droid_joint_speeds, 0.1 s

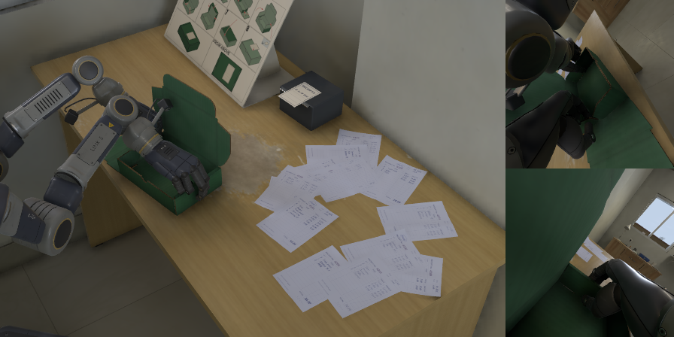R joints -41 40 7 56 -64 -102 95, 550 -79 23, 20 -31 -93, 33 -87 37, 6, tips 15 35 123, 23 57 124, 6 55 124, -10 44 56, -22 42 51. L joints 0 23 2 89 35 -84 -76, 531 112 14, 31 2 -95, -28 96 -7, 0, tips 16 -40 105, 19 -53 109, 7 -45 62, -10 -43 56, -22 -42 51. Torso joints 493. Base. Camera 65 -1042 1060, 41 62 -67, 84 -55 0

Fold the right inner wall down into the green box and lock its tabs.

[-0.01, -0.01, -0.02, -0.09, -0.03, 0.02, 0.09, 1.00, 0.000, 0.000, 0.000, 0.004, 0.012, 0.005, 0.002, 0.013, 0.002, 0.000, 0.000, 0.000, 0.000, 0.000, 0.000, 0.00, 0.00, 0.00, -0.01, 0.00, 0.00, 0.00, 1.00, 0.000, 0.000, 0.000, 0.000, 0.000, 0.000, 0.000, 0.000, 0.000, 0.000, 0.000, 0.000, 0.000, 0.000, 0.000, -0.001, 0.000, 0.000, 0.00]
